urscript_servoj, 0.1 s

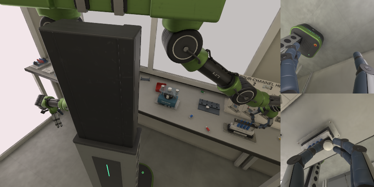R joints 77 50 33 33 -106 58, 276 -798 973, 0 0 -100, -66 -75 0, 27, tips 0 -23 145, 12 21 147, -12 21 147. L joints 80 -1 77 33 -66 122, 195 548 765, -4 -24 -97, 87 47 -15, 126, tips 0 75 145, 12 -74 147, -12 -74 147. Torso joints 744. Base. Camera -453 -177 1663, 77 13 -63, 19 -98 4
servoj([1.3400, 0.8720, 0.5825, 0.5795, -1.8551, 1.0057]) # right
rq_move(200) # right
set_thumb([0.000, -0.023, 0.145]) # right
set_index([0.012, 0.021, 0.147]) # right
set_middle([-0.012, 0.021, 0.147]) # right
servoj([1.3960, -0.0184, 1.3447, 0.5795, -1.1517, 2.1350]) # left
rq_move(0) # left
set_thumb([0.000, 0.075, 0.145]) # left
set_index([0.012, -0.074, 0.147]) # left
set_middle([-0.012, -0.074, 0.147]) # left
set_torso([0.744])
set_base([0.000, 0.000, 0.0000])

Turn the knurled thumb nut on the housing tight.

servoj([1.3400, 0.8759, 0.5731, 0.5789, -1.8497, 1.0057]) # right
rq_move(201) # right
set_middle([-0.012, 0.022, 0.147]) # right
servoj([1.3956, -0.0194, 1.3463, 0.5793, -1.1516, 2.1356]) # left
set_base([0.000, 0.000, -0.0001])
